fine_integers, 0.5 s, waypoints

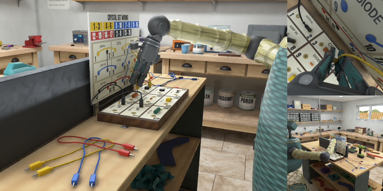R 723 -172 971, 24 29 -93, 77 -63 0, 11. Base. Camera 52 684 1219, 57 -77 -27, -80 -60 2
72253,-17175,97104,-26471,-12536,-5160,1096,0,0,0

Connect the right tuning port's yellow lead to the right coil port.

72208,-17347,95753,-26603,-12572,-4702,213,54,1,-4
